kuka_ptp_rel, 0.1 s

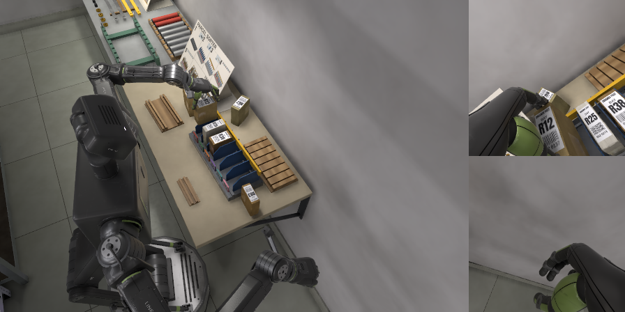R joints 108 68 -106 108 -109 60 -135, 521 -321 263, 2 1 -100, 100 1 2, 26, tips 15 26 125, 24 67 125, 6 67 125, -10 40 66, -22 39 59. L joints 109 108 -102 129 63 -68 42, 358 461 247, 5 3 -100, -95 -29 -6, 93, tips 14 8 124, 24 -101 126, 6 -100 126, -10 -42 56, -22 -42 51. Torso joints 444. Base. Camera 249 -611 1326, 13 58 -81, 98 -20 1

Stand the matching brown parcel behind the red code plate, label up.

R: GRIP(25.7)
L: PTP_REL {A1 -0.77, A2 0.64, A3 -1.43, A4 -0.02, A5 -1.26, A6 2.42, A7 1.26}
L: GRIP(78.4)
